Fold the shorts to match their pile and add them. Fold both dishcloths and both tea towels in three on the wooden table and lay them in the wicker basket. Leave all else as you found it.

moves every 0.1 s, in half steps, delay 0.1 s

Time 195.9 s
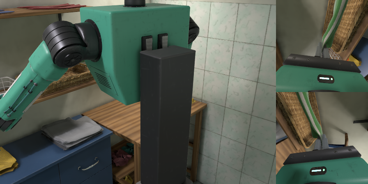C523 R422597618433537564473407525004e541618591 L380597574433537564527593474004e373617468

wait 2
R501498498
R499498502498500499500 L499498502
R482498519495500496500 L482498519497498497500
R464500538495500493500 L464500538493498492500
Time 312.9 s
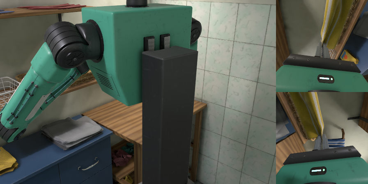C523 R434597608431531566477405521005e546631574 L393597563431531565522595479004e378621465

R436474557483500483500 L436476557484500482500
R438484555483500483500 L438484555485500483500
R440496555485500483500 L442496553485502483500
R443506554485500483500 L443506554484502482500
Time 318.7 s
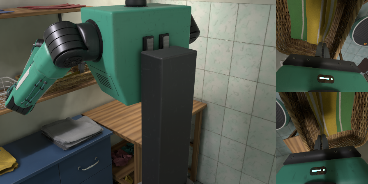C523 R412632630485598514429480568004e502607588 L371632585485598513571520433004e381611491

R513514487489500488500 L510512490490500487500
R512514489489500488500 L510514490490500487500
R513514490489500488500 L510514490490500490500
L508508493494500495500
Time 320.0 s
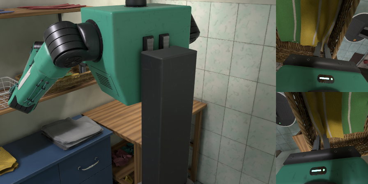C523 R415635627496600504428494569011e499605588 L373635583495600504573506431011e382611493

R503492497 L504492498
R503492497 L503492497
R503490497 L503490497
R503488497 L503488497
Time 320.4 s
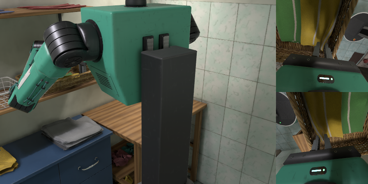C523 R415634627496600504427495568016e499604589 L373634583496600504572505431016e382610493

R505486497500500500503 L504486498500500500503e489486504
R504484498 L504484498e482482503
R503484497 L503482497e483482502
R503480497505500504500 L503478497505500504500e484484497
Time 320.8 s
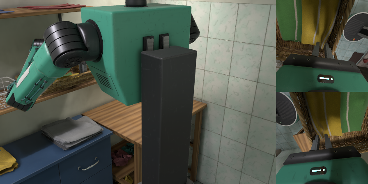C523 R415631627496600504427495568019e499604589 L373631583496600504572506431019e379608493

R501474498510500510500 L501474498510500510500e483488492
R503470500513500513500 L501470498511500512500e486492492
R503466500511500512500 L501466498511500512500
R501464498510500513500 L500464500511500512500
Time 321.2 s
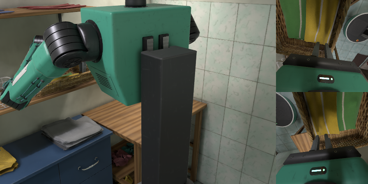C523 R415626627489599511428485568019e502606590 L373626583489599510571515432019e375606491

R501466498511500514505 L500466500513500513505
R503468500515500517500 L501468498515500517500
R505468497519500521508 L505468497519500521503
R508468493521500522500 L508466493521500522500
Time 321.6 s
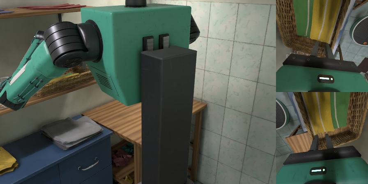C523 R415619627477595521431469565027e507609590 L373619583478595521569530434027e373606488

R509468492521500522503 L510468490521500522503
R509468492521500522500 L509470492521500522500
R509472492519500521500 L509472492519498521500
R506482492510500513500 L507480495513500513500
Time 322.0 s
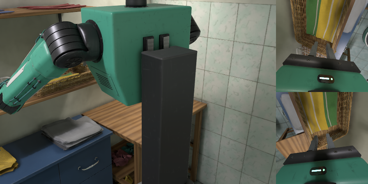C523 R417612626462586536438448558030e515614589 L375612581463586536562552441030e372607482

hold
hold
hold
hold
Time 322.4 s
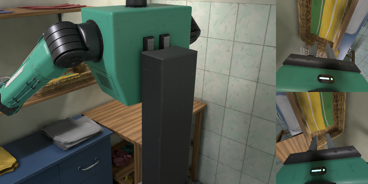C523 R417611625459583538440444557030e516614589 L375611581460583539560556443030e371607482

hold
hold
R503496497 L503498497
hold
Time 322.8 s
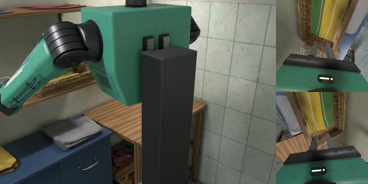C523 R417611625459583538440444557030e516614589 L375610581460583539560556443030e371607482

hold
hold
R525486485510500510500 L523486485507498511500
R547472474518498522500e562536483 L543472473515496523500
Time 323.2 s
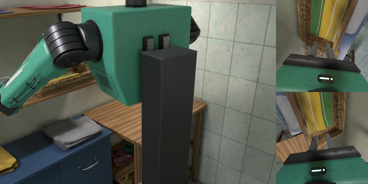C523 R418609624457581540441441556030e519616588 L376610580457581540559559444030e371608481

R556470468520496526500e572542478 L553466466520496526500
R554472469520496526500 L552468467520496526500
R547478474520498526500 L542478470518494525500
R540484479520498526500 L536484475518494525500
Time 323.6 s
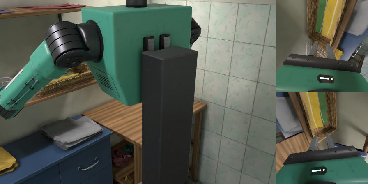C523 R430603618441563550454423544030e535624583 L387603573441564550547577456030e372610478

R535490479520496524500 L532488477520496526500
R533492478520496524500 L530490475520496526500
R532494480520496524500 L527496476518496525500
R529496480520496524500 L524498476518494522500
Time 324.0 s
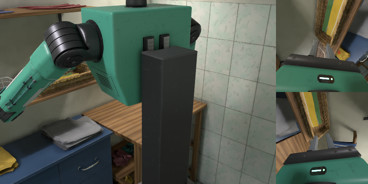C523 R437602613430544556468410530030e552630576 L393602568429543556532590470030e373612476

R528500481520494524500 L523500478519494521500
R525504482518494522500 L522502479519494521500e518524487
R524504483519494521500 L521504481518494522500e529536480
R523504485521494522500 L519508479518494522500e536540475
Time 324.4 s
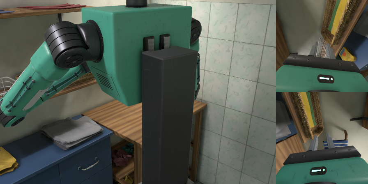C523 R442602610422523558482403515030e566633566 L398602564421523557517597485030e377618473

R521508486520494524500 L518508481518494522500e535538472
R520512485518494522500 L517510483518494522500e535538472
R517512485518494522500 L514514483519492521500e537536471
R514514489521494522500 L513518484521494522500e537534471
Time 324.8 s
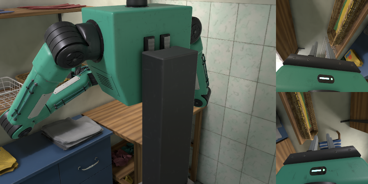C523 R447605607417501556499400500030e576636552 L402605560416502555502600499030e385626466

R510520490521494522500 L510520488520494524500e535530469
R508522491518494519500 L508522491516494521500e534528474
R506512492510498513500 L505512494510496513500e521516484
R504502495503500505500 L503504497
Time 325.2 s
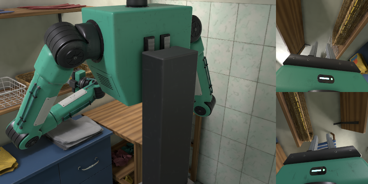C523 R449609605416483551512401488030e575640537 L404609559416483551487599511030e392632460

hold
R500498500
hold
hold
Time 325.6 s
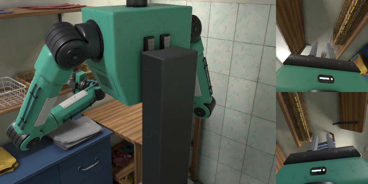C523 R449609606416483551512402488030e575640536 L404609559416483551487599511030e392632460

R500498497 L499498494
hold
hold
R500498497
